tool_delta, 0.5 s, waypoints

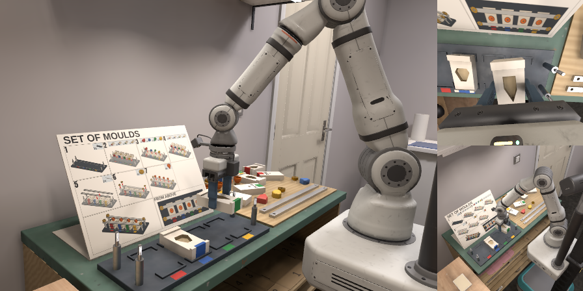R 21 304 828, 1 100 1, 52 -1 85, 58. Base. Camera 1286, 1 18 98, 100 -6 0

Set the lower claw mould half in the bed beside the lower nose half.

R501448556501500517494 B500500500
